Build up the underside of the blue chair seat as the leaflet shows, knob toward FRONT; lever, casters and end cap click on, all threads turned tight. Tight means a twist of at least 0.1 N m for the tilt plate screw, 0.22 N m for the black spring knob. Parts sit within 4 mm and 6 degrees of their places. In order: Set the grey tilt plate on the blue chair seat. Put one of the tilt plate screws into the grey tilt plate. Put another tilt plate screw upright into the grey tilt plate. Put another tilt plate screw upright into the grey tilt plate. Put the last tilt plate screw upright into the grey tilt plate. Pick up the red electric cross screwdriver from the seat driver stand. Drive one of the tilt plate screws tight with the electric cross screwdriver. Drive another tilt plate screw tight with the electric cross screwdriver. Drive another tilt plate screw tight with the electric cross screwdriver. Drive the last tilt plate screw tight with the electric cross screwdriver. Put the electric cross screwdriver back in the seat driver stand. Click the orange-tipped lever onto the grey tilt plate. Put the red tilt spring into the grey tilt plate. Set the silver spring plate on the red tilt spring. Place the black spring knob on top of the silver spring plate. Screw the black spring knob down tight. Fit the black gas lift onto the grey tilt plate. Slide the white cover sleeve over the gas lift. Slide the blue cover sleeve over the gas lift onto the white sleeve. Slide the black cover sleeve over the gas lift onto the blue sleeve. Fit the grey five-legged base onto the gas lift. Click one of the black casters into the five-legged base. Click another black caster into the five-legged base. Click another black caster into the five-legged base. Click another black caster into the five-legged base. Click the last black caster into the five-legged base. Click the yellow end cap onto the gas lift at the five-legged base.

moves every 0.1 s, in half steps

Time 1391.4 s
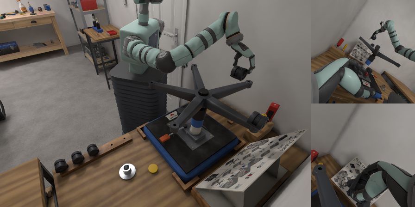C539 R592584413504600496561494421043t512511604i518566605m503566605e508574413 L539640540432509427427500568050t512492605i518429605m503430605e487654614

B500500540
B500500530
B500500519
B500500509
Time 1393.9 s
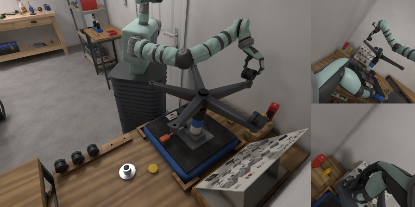C539 R609595425500599489557491418043t512511604i518565605m504566605e529577426 L539640546438509422422500562050t512492605i518429605m503430605e479654616

R496500501499500504500
R503498503497500511500
R507498504496500516500
R508500506494500516500
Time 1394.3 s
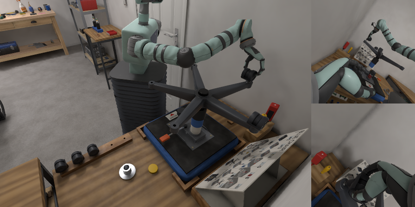C539 R610595425492599487557494418043t512511604i518565605m504566605e531576429 L539640546438509422422500562050t512492605i518429605m503430605e479654616

R508502506494500516500
R509504504495500514500
R505504503496500509500
R501500502497500505500
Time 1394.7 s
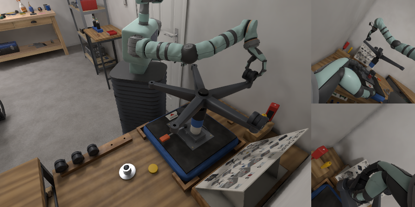C539 R612597426482597484558497418043t512511604i518565605m504566605e536575436 L539640546438509422422500562050t512492605i518429605m503430605e479654616

hold
hold
hold
R495500503498498499500t503525495i499484497m500490497
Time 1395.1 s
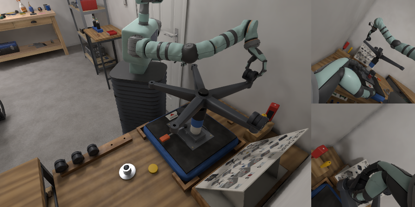C539 R612597425481597483558497418043t512511604i518565605m504566605e536575436 L539640546438509422422500562050t512492605i518429605m503430605e479654616

R493506504496498499500t504534490i499478495m500487496
R497514503t504535489i499477494
R503520503t503537489i499476494m500486496
R507522502t503536489m500485496
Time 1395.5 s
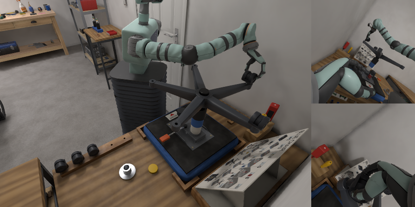C539 R613601426482597481558495419042t513511604i518565605m504566605e536577436 L539640546438509422422500562050t512492605i518429605m503430605e479654616

R507522502
R504524501
R502526499
R501524498
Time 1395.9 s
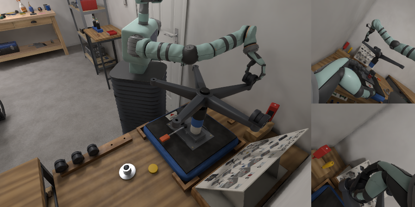C539 R614603427482597481558495419042t512512604i518566605m504566605e537578438 L538640546438509422422500562050t512492605i518429605m503430605e479654615

R501524498t503536489i499475493m500486497
R501524496
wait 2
R498522494500498500500
hold
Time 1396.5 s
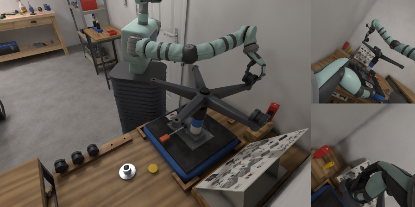C539 R615604428482597481558495419042t511512604i518566605m504566605e538578439 L538640546438509422422500562050t512492605i518429605m503430605e480654615

R498520494
R494510493498498501500
R490498492498496501500
R485490490
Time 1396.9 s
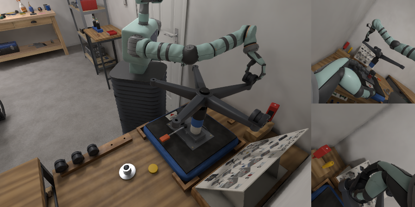C539 R614603427481596481559496420042t513512604i518566605m504566606e537578438 L539640546438509422422500562050t512492605i518429605m503430605e480654615

R483482490
R482478495
R485480498
R492490500
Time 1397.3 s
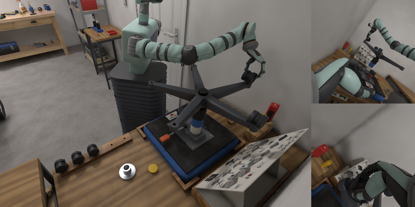C539 R612599426481596481559496420042t513512604i518566605m504566606e535577435 L539640546438509422422500562050t512492605i518429605m503430605e479654616

hold
hold
hold
hold
Rt501526494i499482496m500490497
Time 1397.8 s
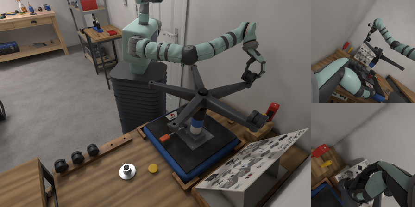C539 R612599426481596481559496420042t513512604i518566605m504566606e535576435 L539640546438509422422500562050t512492605i518429605m503430605e479654616

Rt500508499i500495499m500497499
Rt500499500i500501500m500501500
Rt500499500i500501500m500501500
Rt500499500i500501500m500502500
Rt500498500i500502500m500502500
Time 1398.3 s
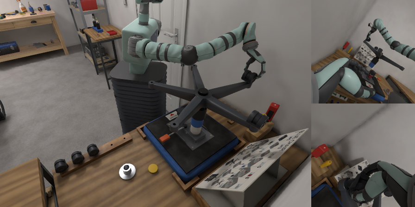C539 R612599426481596480559495420046t513509604i519568606m504568606e535577435 L539640546438509422422500562050t512492605i518429605m503430605e479654616

Rt500494500i500506500m500506500
Rt500490500i499512500m500510500
Rt500491500m499510500
Ri499505499m499506499
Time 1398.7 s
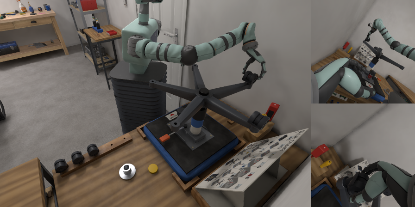C539 R612599426482596480560495420065t513501604i518579606m504578606e535577435 L539640546438509422422500562050t512492605i518429605m503430605e479654616

Rt500498500
hold
hold
hold
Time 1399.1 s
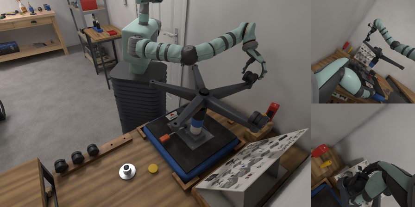C539 R612599426482596480560495420069t513498604i518580605m503580605e535577435 L539640546438509422422500562050t512492605i518429605m503430605e479654616

R496490501
R496478501
R498458501
R494444500500498500500
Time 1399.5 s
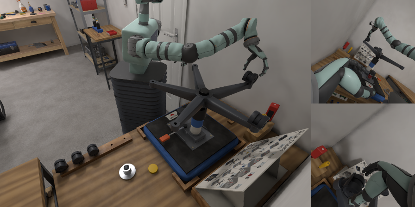C539 R612593426482596480560495420069t513498604i518580605m503580605e536574436 L539640546438509422422500562050t512492605i518429605m503430605e479654616

R468452490500492500500
R442472478500484500500
R420494466502478501500m500499500
R409508460502474501500
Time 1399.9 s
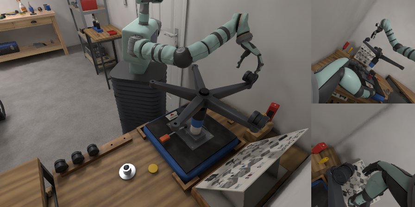C539 R599589420485596478570495429069t513498604i518580605m503580605e526574424 L539640546438509422422500562050t512492605i518429605m503430605e479654616

R423508467501478502500
R447504479501486504500
R473502493501492504500
R492500502501498502500
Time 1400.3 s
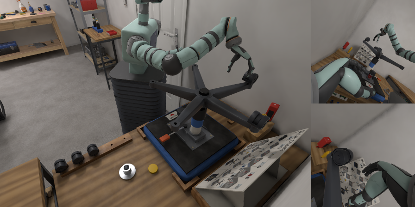C539 R589590416486596477577496436069t513498604i518580605m503579605e514577413 L539640546438509422422500562050t512492605i518429605m503430605e480654615

R499498502
hold
hold
hold
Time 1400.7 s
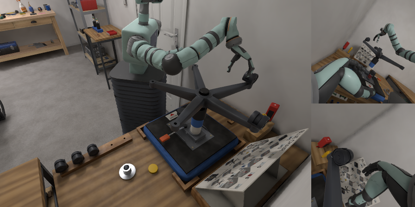C539 R589591416485596477577497436069t513498604i518580605m503579605e514577413 L539640546438509422422500562050t512492605i518429605m503430605e479654616

B500500498
B500500490
B500500479
B500500469
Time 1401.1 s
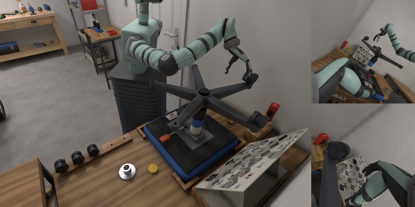C539 R584591411484596478574497432069t513498604i518580605m503579605e510577411 L539640543435509425424500565050t512492605i518429605m503430605e482654615

B500499459
B500499450
B500500442
B501500435
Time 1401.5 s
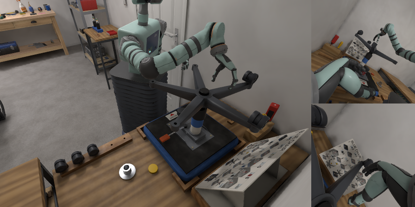C539 R565591395481596480564497423069t513498604i518580605m503579605e491577406 L539640532425509434434500575050t512492605i518429605m503430605e494654612

B501499430
B500499426
B500499424
R497496503 B500499424
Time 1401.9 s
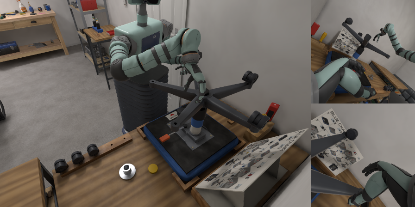C539 R526591375477596486542497409069t513498604i518580605m503579605e461577404 L536640514411509456456500590050t512492605i518429605m503430605e510654603

B500500424
B500500427
B501499432
B501499437
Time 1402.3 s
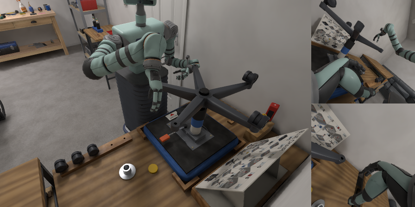C539 R489590365474596491521496402069t513498604i518580605m503579605e431577408 L529640499403509477476500597050t512492605i518429605m503430605e525654592

B500500444
B500500452
B500499461
B500499471
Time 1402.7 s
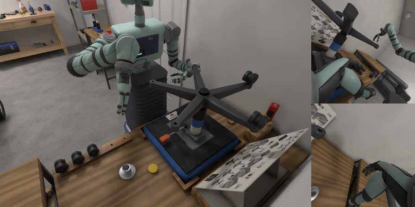C539 R465590364474596495507496400069t513498604i518580605m503579605e412577415 L523640490401509490490500600050t512492605i518429605m503430605e532654582

B500500482
B500500492
hold
hold
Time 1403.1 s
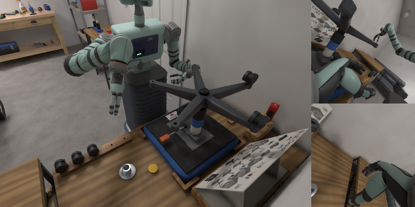C539 R461591364473596495505497400069t513498604i518580605m503579605e408577417 L523640489401509493493500600050t512492605i518429605m503430605e534654580

hold
hold
R486520508500496500500t500503500i500498500m500498500
R471544516500492500500t500505501i500495501
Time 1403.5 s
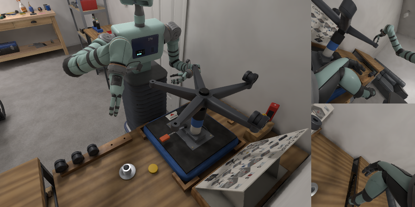C539 R459594365473596495507497400066t513500604i517579605m503578605e406578417 L523640489401509493493500600050t512492605i518429605m503430605e534654580

R456564520500488500500t500502500i500498500
R449576524502486499500
R447582525502484499500i500501500
R447582525502484499500
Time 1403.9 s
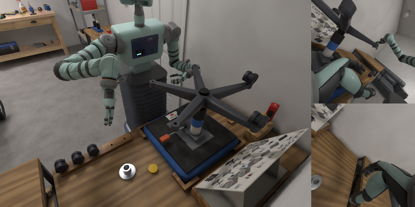C539 R450610369474596492517497401064t513501605i518577605m503578605e390586423 L522640489401509493493500600050t512492605i518429605m503430605e534654580

R447582527502484499500
R447582527502486499500
R447582527502486501500
R449582526502484501500e445512548
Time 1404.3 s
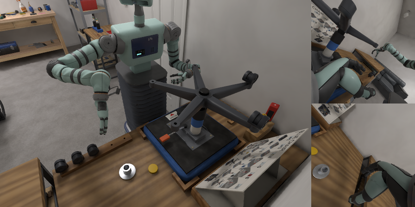C539 R438629374475596490528498404064t513501604i518577605m503578605e375589434 L522640489401509493493500600050t512492605i518429605m503430605e534654580

R449582524502484499500
R447584525502486499500
R447584527502486499500
R449582526500484500500
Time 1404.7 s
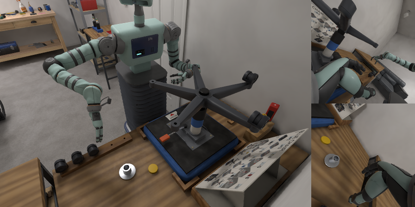C539 R424651380476596488541499409064t513501604i518577605m503578605e365590444 L522640489401509493493500600050t512492605i518429605m503430605e534654580

R449582524500484500500
R447582527502484499500
R447582527502486499500
R450578524500486500500
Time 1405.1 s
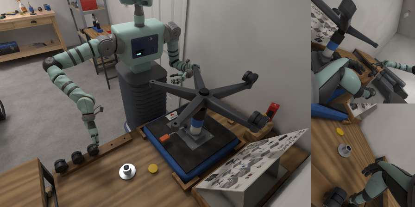C539 R412670385478597486552500414064t513501604i518577605m503578605e360592451 L522640489401509493493500600050t512492605i518429605m503430605e534654580

R464560520500488500500
R477538514500492500500
R489516507
R497500503
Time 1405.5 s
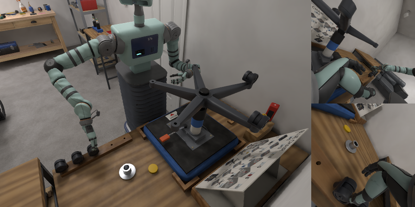C539 R408678387479597485556500417064t513501604i518577605m503578605e358596454 L522640489401509493493500600050t512492605i518429605m503430605e534654580

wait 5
R502494501
hold
hold
hold
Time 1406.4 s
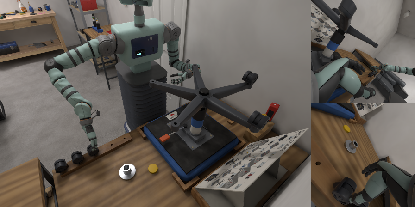C539 R408677386478597485556500417064t513501604i518577605m503578605e358595454 L522640489401509493493500600050t512492605i518429605m503430605e534654580

R499518511
R498540517500502500500
R500544515
R501536510
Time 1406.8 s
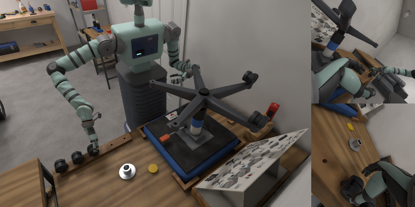C539 R407685389478597486555500417064t513501604i518577605m503578605e358602456 L522640489401509493492500600050t512492605i518429605m503430605e534654580

R502526508
R501518504
R501506502500500500500
hold
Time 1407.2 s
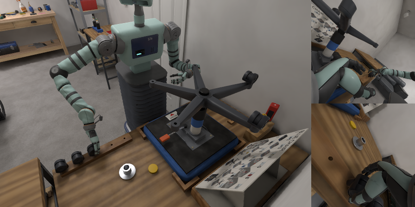C539 R408690389478597486555500417064t513501604i518577605m503578605e359607457 L522640489401509493493500600050t512492605i518429605m503430605e534654580

hold
Rt500505500i500495500m500495500
hold
Rt500505500i500495500m500495500
Rt500505500i500495500m500495500
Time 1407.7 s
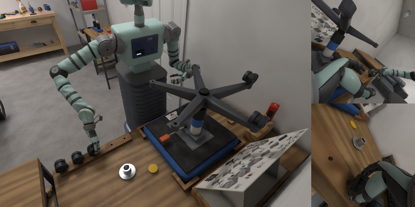C539 R408690389478597486555500417055t513506604i517573605m503573605e359606457 L522640489401509493493500600050t512492605i518429605m503430605e534654580

Rt500505500i500495500m500495500
Rt500505500i500495500m500495500
Rt500505500i500495500m500495500
Rt500499500i500498500m500495500
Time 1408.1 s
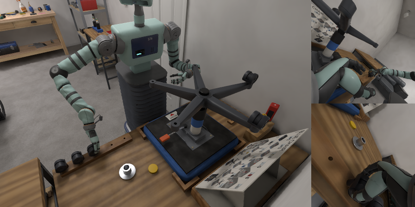C539 R408690389478597486555500417046t513509605i517567605m504568605e359606457 L522640489401509493493500600050t512492605i518429605m503430605e534654580

Rt500505500i500498500m500499500
Rt500514498i500493499m500498499
Rt501522496i500488498m500495498
Rt501521496i500487498m500494498
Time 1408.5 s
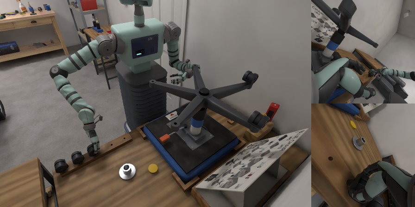C539 R408690389478597486555500417044t513511604i518567605m503567605e359606457 L522640489401509493493500600050t512492605i518429605m503430605e534654580

Rt501521496i500485497m500491498
hold
Rm500492499
Ri499486498
hold
R501494502
R501490502
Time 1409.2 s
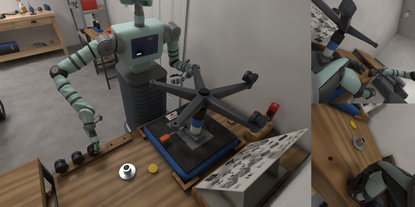C539 R408690389478597486555500417043t513511604i517566605m503567605e359606457 L522640489401509493493500600050t512492605i518429605m503430605e534654580

R501480502
R501466502
R504456501
R512450499500502500500
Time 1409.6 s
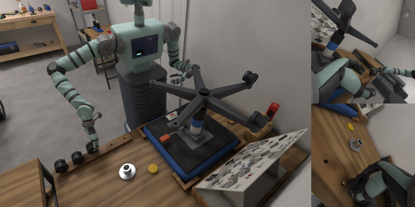C539 R408683389478597486555500417043t513511604i517566605m503567605e358601456 L522640489401509493493500600050t512492605i518429605m503430605e534654580

R529444494498502501500
R555436487497500503500
R574432482497500505500
R580430481497502505500
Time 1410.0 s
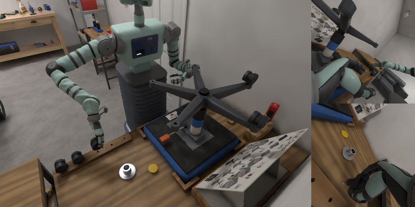C539 R419671386476596484554500416043t513511604i517566605m503567605e361599451 L522640489401509493493500600050t512492605i518429605m503430605e534654580

R578428481
R576426482497500503500
R574422482
R573420480497500503500
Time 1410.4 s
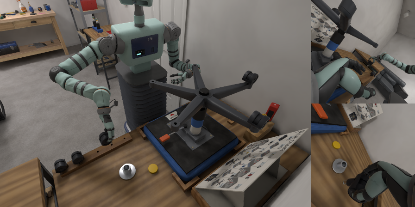C539 R438653381474595483554500416043t513511604i517566605m503567605e369601442 L522640489401509493493500600050t512492605i518429605m503430605e534654580

R573422480495500503500
R571422481495498503500
R569418479497498503500
R569418479497500503500
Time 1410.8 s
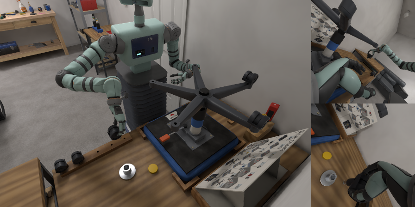C539 R453636376471594480554499416043t513511604i517566605m503567605e382601431 L522640489401509493493500600050t512492605i518429605m503430605e534654580

R571420481495500503500
R571422481
R573424480496498501500
R573426480494498502500
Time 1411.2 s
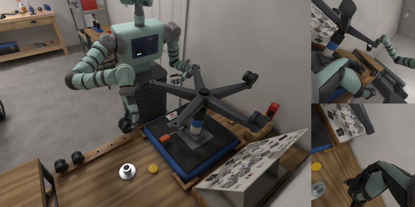C539 R468621372470593478555498416043t513511604i517566605m503567605e399598422 L522640489401509493493500600050t512492605i518429605m503430605e534654580

R575428480494498502500
R577430477496498501500
R579430479496498501500
R581434478496498501500
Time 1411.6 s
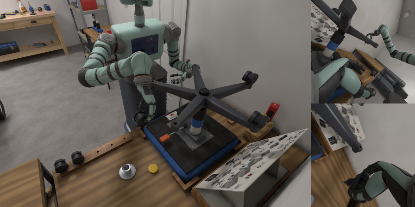C539 R485606366468592475556497417043t513511604i517566605m503567605e419591416 L523640489401509493492500600050t512492605i518429605m503430605e534654580

R581436478496498501500
R583438478496498499500
R583440476496498499500
R584442475496498499500
